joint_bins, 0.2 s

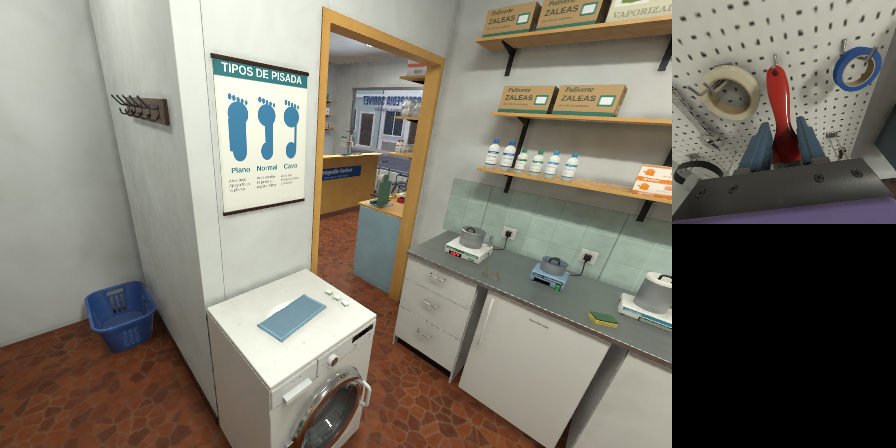R joints -47 14 -2 13 -67 17 -100, 677 442 755, 96 -1 -28, -1 -100 0, 35. Torso joints 382. Base. Camera -1902 -1360 857, -64 68 -36, 71 70 7

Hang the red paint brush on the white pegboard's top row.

135 128 123 130 120 127 142 2 128 128 128 128
